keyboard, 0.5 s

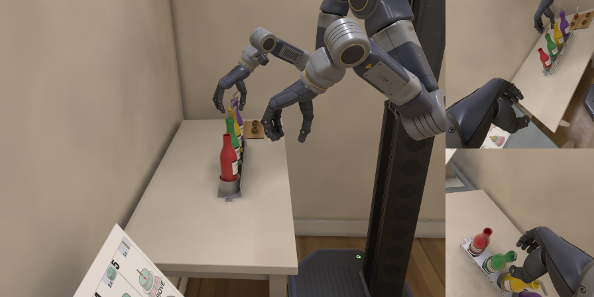R 3 417 1155, -1 100 0, -98 -1 -18, 45, tips 15 17 124, 21 76 126, 4 77 126, -13 75 121, -29 78 110. L 128 340 746, 0 100 0, 82 0 -57, 37, tips 15 -20 124, 21 -73 126, 4 -73 126, -12 -73 122, -27 -75 109. Base. Camera 675, -3 44 90, 100 7 0

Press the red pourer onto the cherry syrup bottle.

R> d7 r36 w53 q4 l1 x1 middle 0 -1 -1 little 1 0 0
